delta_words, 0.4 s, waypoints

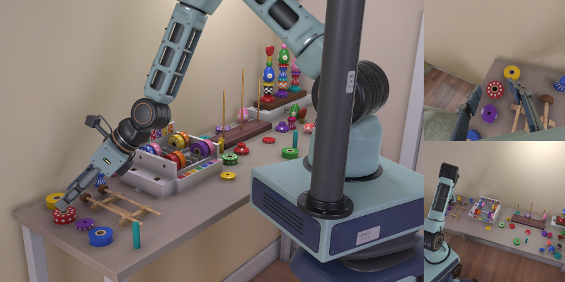R -322 526 1013, -70 71 5, 7 -1 100, 69. Base. Camera 591, 0 36 93, 100 -1 0

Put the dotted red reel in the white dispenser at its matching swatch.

R left 2 down 36 near 3 tipnear 1 B500500500
